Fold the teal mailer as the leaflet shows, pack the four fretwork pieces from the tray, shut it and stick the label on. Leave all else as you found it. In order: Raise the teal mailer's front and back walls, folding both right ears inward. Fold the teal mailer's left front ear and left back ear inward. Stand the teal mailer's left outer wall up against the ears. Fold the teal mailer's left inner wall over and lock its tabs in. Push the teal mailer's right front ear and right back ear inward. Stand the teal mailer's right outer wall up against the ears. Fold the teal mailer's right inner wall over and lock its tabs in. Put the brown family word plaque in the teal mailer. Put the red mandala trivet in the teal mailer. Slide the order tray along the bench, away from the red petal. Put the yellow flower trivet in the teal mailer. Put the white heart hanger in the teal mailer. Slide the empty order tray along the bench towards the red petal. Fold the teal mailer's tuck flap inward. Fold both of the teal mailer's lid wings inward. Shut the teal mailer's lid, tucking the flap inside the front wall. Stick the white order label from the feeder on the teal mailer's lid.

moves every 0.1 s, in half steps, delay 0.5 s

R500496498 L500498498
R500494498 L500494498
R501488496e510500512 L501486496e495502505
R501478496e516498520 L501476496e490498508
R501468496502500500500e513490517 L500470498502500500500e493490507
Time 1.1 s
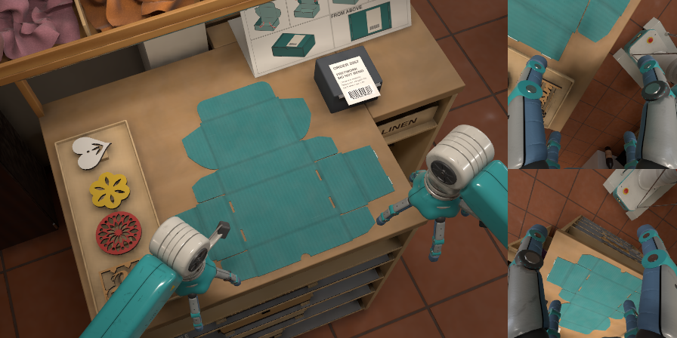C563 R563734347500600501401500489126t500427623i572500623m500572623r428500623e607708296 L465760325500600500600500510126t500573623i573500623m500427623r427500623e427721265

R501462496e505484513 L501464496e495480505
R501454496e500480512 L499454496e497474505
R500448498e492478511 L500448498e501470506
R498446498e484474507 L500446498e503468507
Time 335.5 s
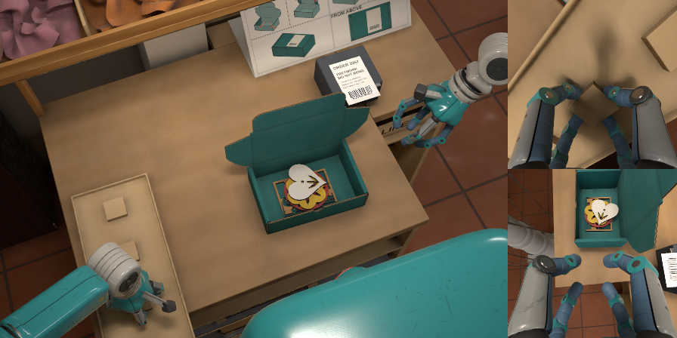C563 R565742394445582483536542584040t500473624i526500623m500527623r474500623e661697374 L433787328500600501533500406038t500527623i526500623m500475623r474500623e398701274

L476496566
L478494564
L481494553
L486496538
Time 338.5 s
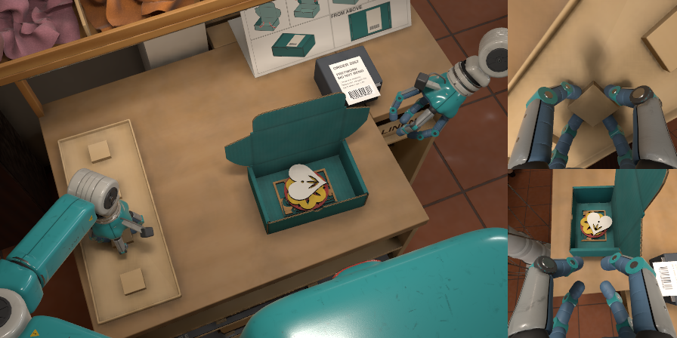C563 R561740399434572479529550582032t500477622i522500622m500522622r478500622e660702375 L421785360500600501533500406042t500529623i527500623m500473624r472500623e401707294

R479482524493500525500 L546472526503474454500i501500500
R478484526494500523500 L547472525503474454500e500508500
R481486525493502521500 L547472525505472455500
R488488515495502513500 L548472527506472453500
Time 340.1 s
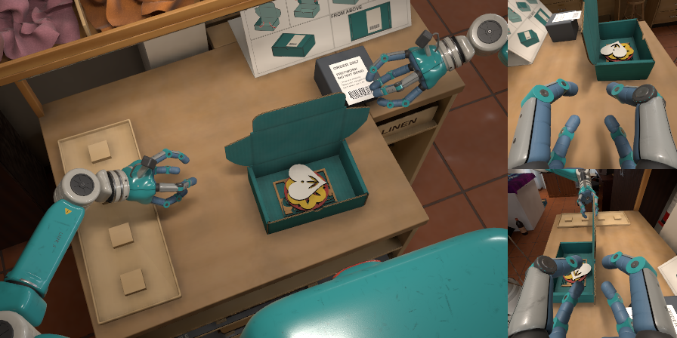C563 R550732412411537473506566575036t500475623i525500623m500525623r476500623e653716380 L460757383582537544557441443050t500531623i532500623m500468624r468500623e402724289

hold
R475496491
R453496484
R443498480e470498519
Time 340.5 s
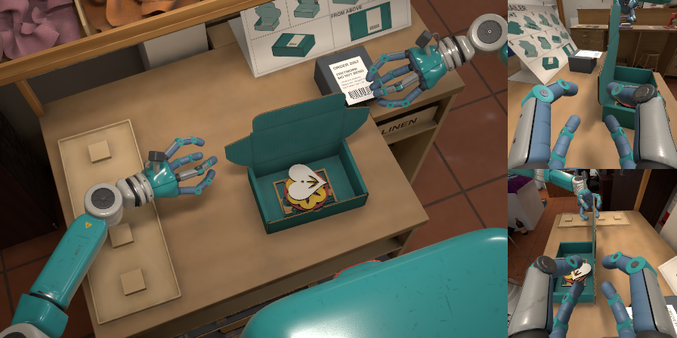C563 R550732412411537473506566575036t500475623i525500623m500525623r476500623e653716380 L467753386581518556551430449050t500531623i532500623m500468624r468500623e404733287

R445498483
R446498484
R451498483
R470498488
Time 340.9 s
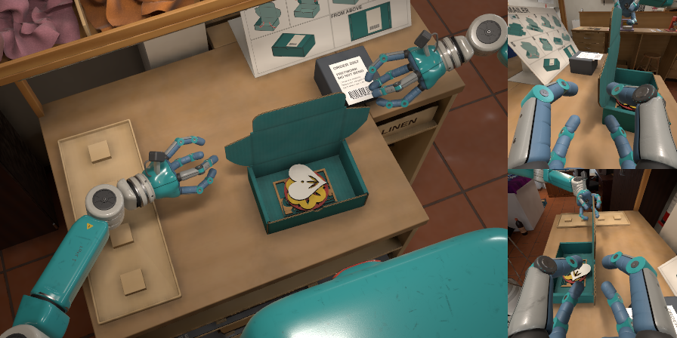C563 R544731410411537473505566575036t500475623i525500623m500525623r476500623e651717382 L467753386581518556551430449050t500531623i532500623m500468624r468500623e404733287

R491496495
hold
hold
Rt500504500i496500500m500495500r503500500
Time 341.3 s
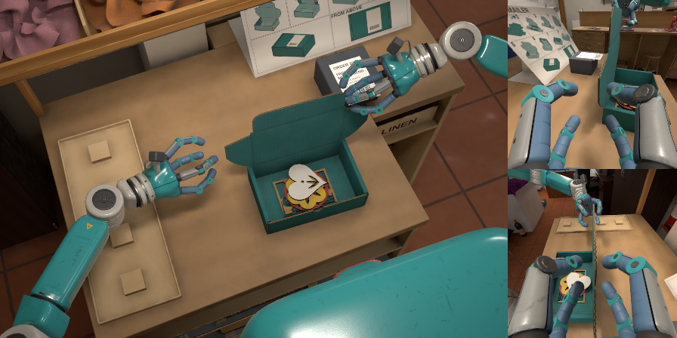C563 R534732407411537473505566575036t500475623i525500623m500525623r476500623e643717386 L467753386581518556551430449050t500531623i532500623m500468624r468500623e405733287

Rt500505500m500494500r504500500
Rt500505500i496500500
Rt500505500i495500500m500494499r504500500
Rt500505500m500494499r504500500
Rt500505500i495500500m500495500r504500500
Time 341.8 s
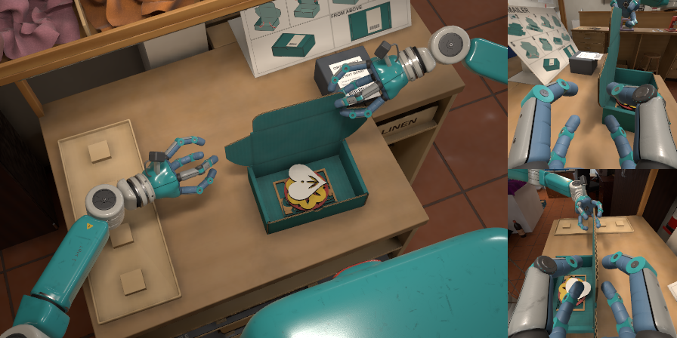C563 R531732406411537473505566575035t500476623i524500623m500524623r476500623e643717386 L467753386581518556551430449050t500531623i532500623m500468624r468500623e405733287

Rt500505500i495500500m500496500r504500500
Rt500505500i495500500m500495500r504500500
Rt500505500i495500500m500495500r504500500
Rt500505500i495500500m500495500r505500500
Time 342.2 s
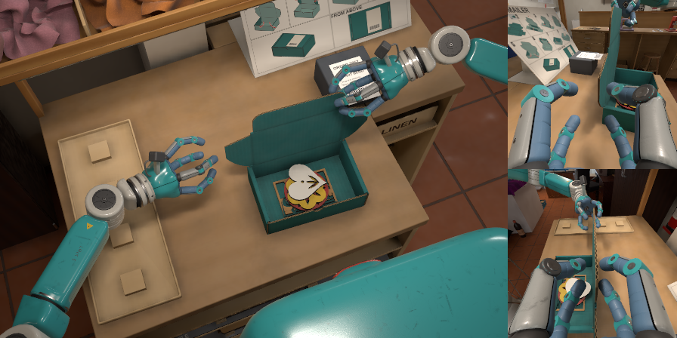C563 R531732406411537473505566575023t500482623i519500623m500518623r480500623e643717386 L467753386581518556551430449050t500531623i532500623m500468624r468500623e405733287

Rt500505500i495500500m500494500r505500500
Rt500502500i495500500m500499499r505500500
Rt500500499i499500499r505500500
Ri500500499m500500499r505500500
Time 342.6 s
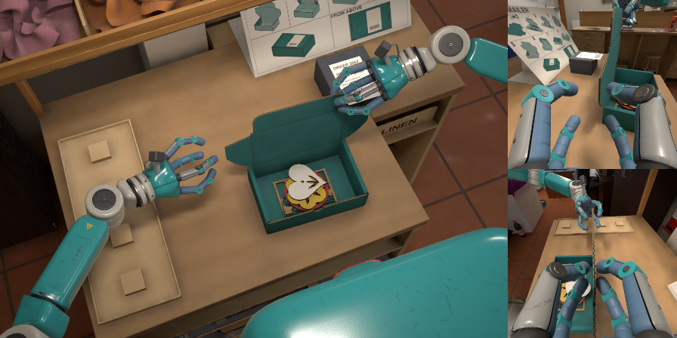C563 R531732406411537473505566575012t500488623i514500623m500513623r485500623e643717386 L467753386581518556551430449050t500531623i532500623m500468624r468500623e405733287

Rt500502499i497500499m500498499r501500499
Rt500506498i491500497m500492497r505500497
Rt500509496i486500494m500487494r510500494
Rt500509495i486500492m500487493r512500493
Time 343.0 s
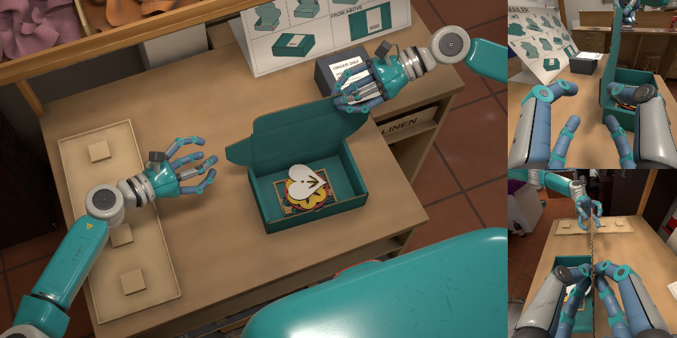C563 R531732406411537473505566575007t500491624i511500624m500511624r490500623e643717386 L467753386581518556551430449050t500531623i532500623m500468624r468500623e405733287

R501498496504500501500
R504502489523500506500i488500493m500489494
R506504483542500513500
R507506479552498516500
R507510479554498515500
R507512479554500515500e528508480
R507514481554500515500e528508480
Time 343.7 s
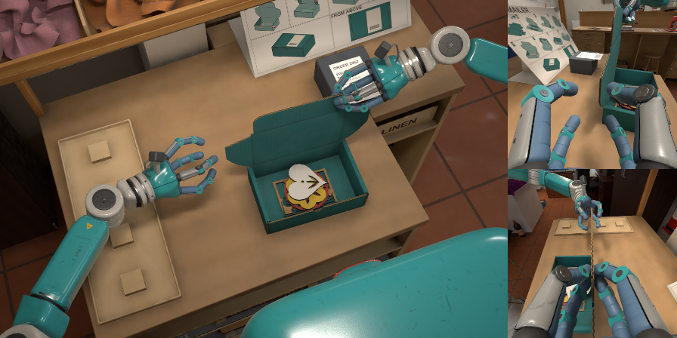C563 R531732406411537475505564577003t500492623i509500623m500509623r492500623e644717385 L467753386581518556551430449050t500531623i532500623m500468624r468500623e405733287

R506518483554500515500
R503520484554500515500
R503524486554500515500
R503524486552500514500
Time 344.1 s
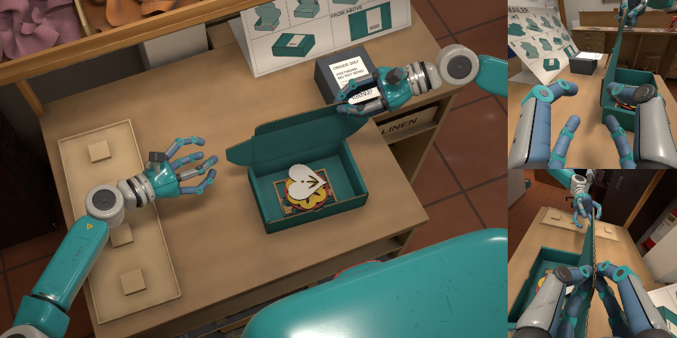C563 R533732402407534488499531595002t500493622i510500624m500509623r492500623e651719381 L467753386581518556551430449050t500531623i532500623m500468624r468500623e405733287

R502526488545500511500
R503526492539500509500
R502526494535500508500
R500528494535498510500t500506497i486500493m501489494r509500495
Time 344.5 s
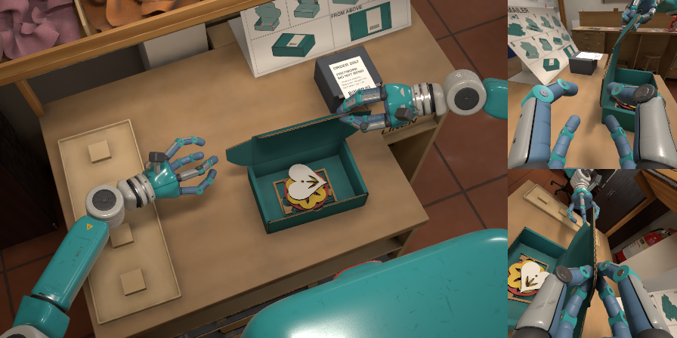C563 R534735399403524500498491600002t500493622i510500624m500509623r493500622e655724377 L467753386581518556551430449050t500531623i532500623m500468624r468500623e405733287

R499528496533498509500m501489494
R498530499533500507500m501489494
R497530501533500507500m502488494
R497530501533498509500m502488494
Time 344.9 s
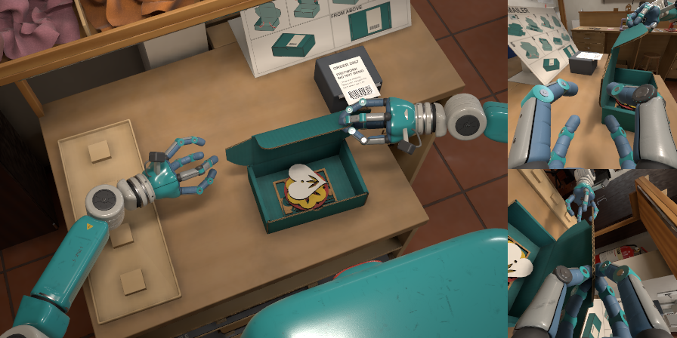C563 R534738397401514507501459591003t500493622i510500623m500509623r493500622e657733372 L467753386581518556551430449050t500531623i532500623m500468624r468500623e404733287

R496530505531500509500m502487494
R495530507529500508500m502487493
R495530507526500505500m502487493r510500494
R494528504522500503500i488500493m501486493
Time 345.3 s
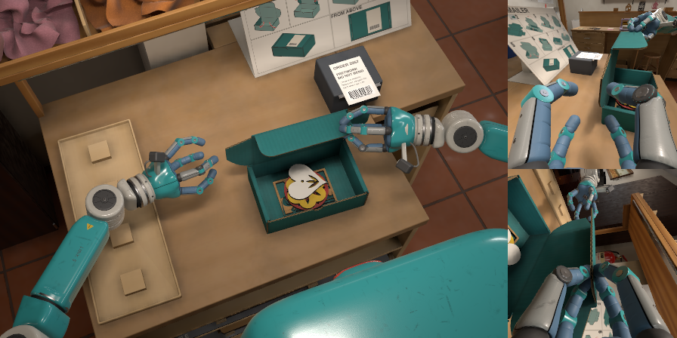C563 R535743396400502509506434575004t500493623i508500623m500511623r493500622e654751363 L467753386581518556551430449050t500531623i532500623m500468624r468500623e404733287

R497522503510500501500m501486492
Rm501486493
Ri488501493m501486492
Ri488501493m501485492
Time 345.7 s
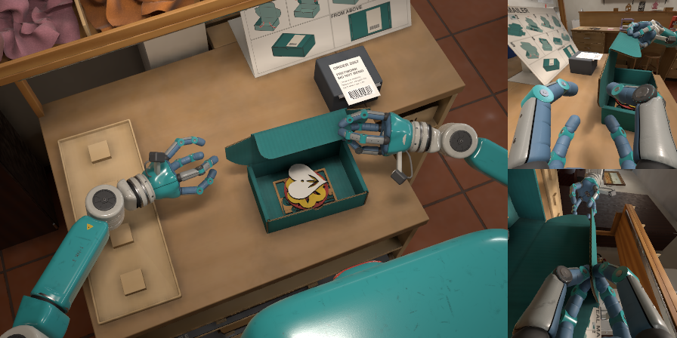C563 R534746397401493509511420559005t500493623i508500623m500511624r493500622e646765353 L467753386581518556551430449050t500531623i532500623m500468624r468500623e404733287

R498514499493498495500t500505498i491501495m501489495r507500496
R499502496478498490500t500502500i497500499m500496499r502500499
R501490492461500484500t500499500i501500500m500501500r499500500
R499480491449500482500t500498500i502500500m500502500r498500500e559396573
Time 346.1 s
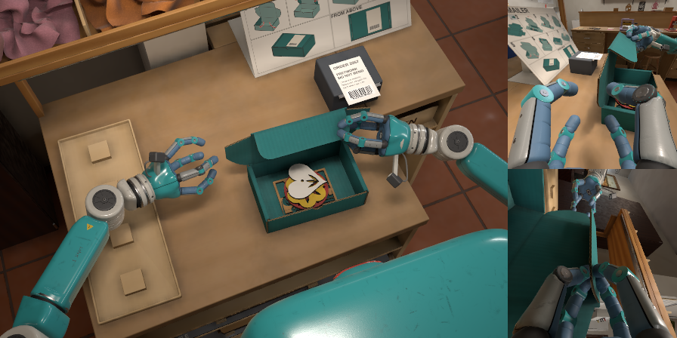C563 R534747398401489509514415551006t500493623i508500623m500512624r493500622e643768350 L467753386581518556551430449050t500531623i532500623m500468624r468500623e404733287

R500474494445500481500t500496500i503500500m500503500r497500500e550376581
R503474499451500483500t500496500i504500500m500504500r496500500e535390563
R506478502462500489500t500486499i513500499m500512499r488500500e519418543
R505480504467500491500t500486499i516500498m500516498r486500500e510434531
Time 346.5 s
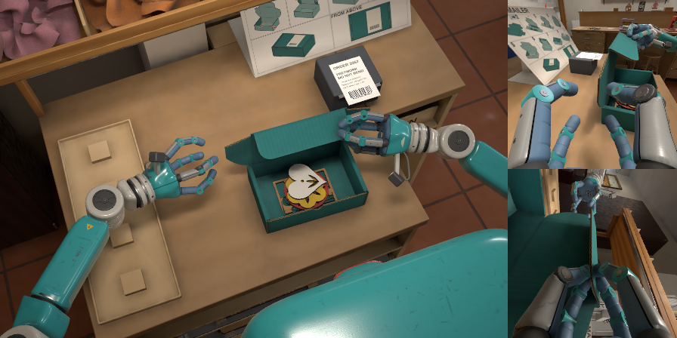C563 R535745397401495509510422562007t500492624i509500624m500513624r492500622e648762355 L467753386581518556551430449050t500531623i532500623m500468624r468500623e404733287

R507482505467500491500t500490500i515500498m500512499r489500501e509446522
R517484506465500490500i508500499m500503500r493500501e512460508
R528486510462500489500i501500501m500498501e515470499
R534486512462500489500i497500501e517474495
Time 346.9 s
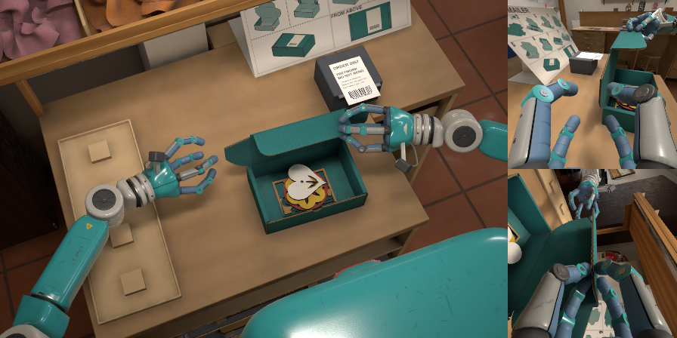C563 R535741397401509508502447585019t500485623i516500624m500518624r487500622e656739369 L467753386581518556551430449050t500531623i532500623m500468624r468500623e404733287

R536488512462500489500m500498500e515478494
R545490518460500486500
R552492520458500487500m500499500
R557492520456500487500
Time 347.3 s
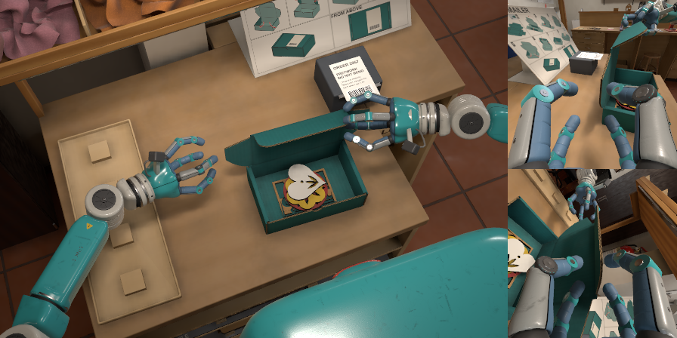C563 R538738398402518504499472596038t500476623i528500622m500527623r476500623e659730371 L467753386581518556551430449050t500531623i532500623m500468624r468500623e405733287

R555494519455502489500
R537514521456510499500
R519538526455518508500
R512548525454520511500
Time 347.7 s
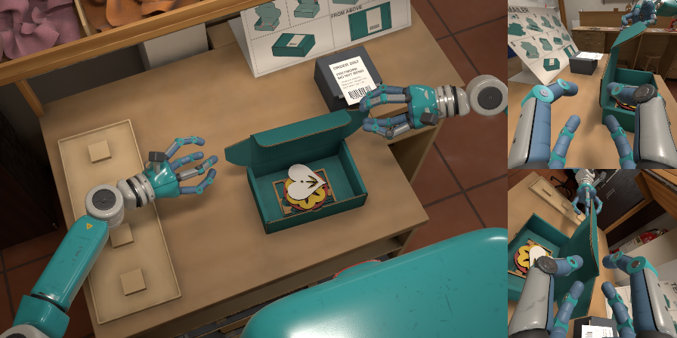C563 R548737402404528497498502600036t500475623i525500623m500525623r476500623e663725369 L467753386581518556551430449050t500531623i532500623m500468624r468500623e405733287

R510548525454522511500
R510550525454524511500e494554481
R509546522456522510500e490558480
R506528515472512507500
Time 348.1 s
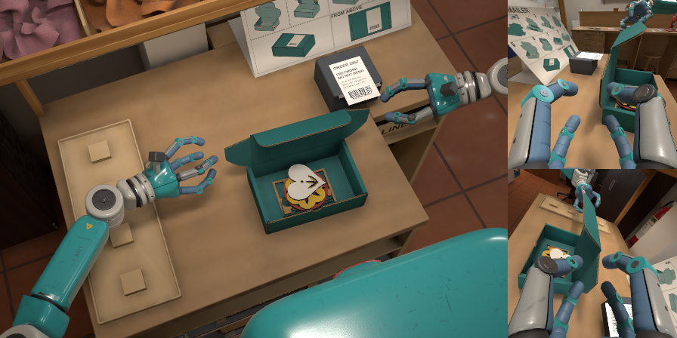C563 R556740407404528493504536593036t500475623i525500623m500525623r476500623e665725367 L467753386581518556551430449050t500531623i532500623m500468624r468500623e405733287

hold
R500498500500502500500
hold
hold
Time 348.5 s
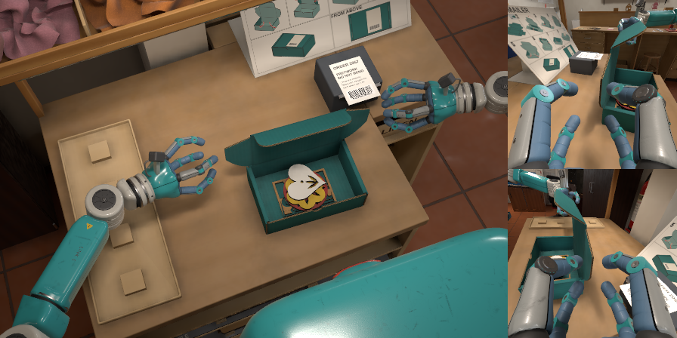C563 R558751413402518501513567573036t500475623i525500623m500525623r476500623e664736363 L467753386581518556551430449050t500531623i532500623m500468624r468500623e404733287

R488498492 L516498501t500495500i496500500m500505500r504500500
R473498486 L530498504i495500500m500506500r505500500
R467496486 L534498505t500494500i495500500m500506500r505500500
R465496486 L534498505t500498499i498500499m500503499r502500499
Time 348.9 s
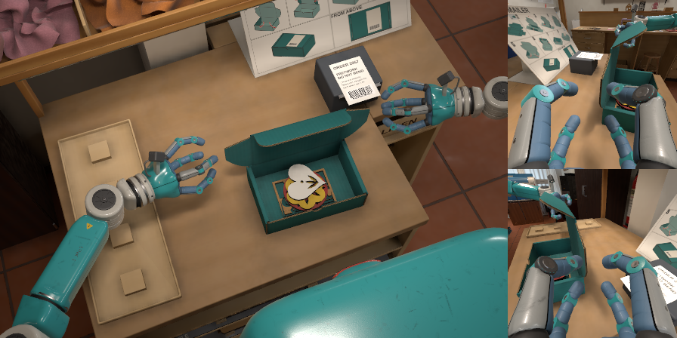C563 R559752414402517503514570570036t500475623i525500623m500525623r476500623e664738362 L467753386581518556551430449050t500531623i532500623m500468624r468500623e404733287

R461496484 L540496507t500494498i492500498m500509497r508500498e507498523
R459498484 L543496511t500499500i498500500m500501500r502500500e507496528
R474498491 L529498508t500497499i496500499m500505499r504500499e504496518
Lt500502501i501500501m500497501r499500501
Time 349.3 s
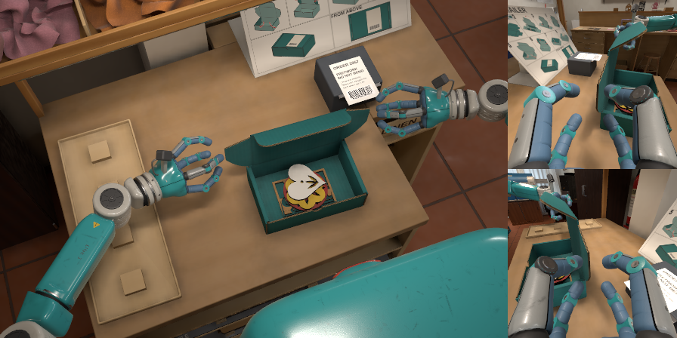C563 R554752412402517503514570570036t500475623i525500623m500525623r476500623e662738364 L472753387581518556551430449040t500526623i528500623m500473624r472500623e405733290

Li501500501r499500501
hold
Rt500505500i496500500m500496500r504500500 Lt500497500i497500500m500503500r503500500
Rt500506500m500495500r505500500 Lt500495500i495500500r505500500
